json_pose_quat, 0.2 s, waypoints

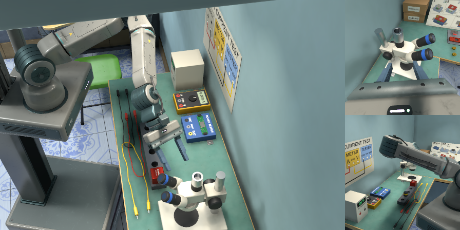R 590 -237 1018, 53 -55 -65, -72 -70 0, 56. Camera 686 -938 2056, -10 65 -75, 99 16 1
{"arm": {"position": [0.590, -0.237, 1.018], "rotation": [0.164, 0.836, -0.353, 0.387], "gripper": 0.056}}

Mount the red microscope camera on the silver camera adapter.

{"arm": {"position": [0.558, -0.217, 0.968], "rotation": [0.203, 0.795, -0.436, 0.369], "gripper": 0.060}}
